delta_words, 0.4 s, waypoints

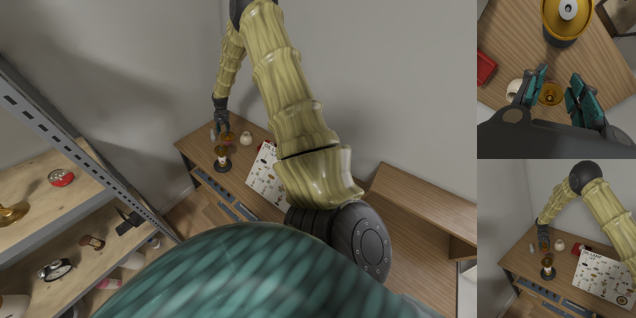R -99 666 793, 0 100 0, -97 0 22, 44. Base. Head -39 50. Camera 878, 0 76 65, 100 0 0

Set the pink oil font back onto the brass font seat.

R right 13 down 80 away 125 ccw 22 open 12 B500500500 E500500
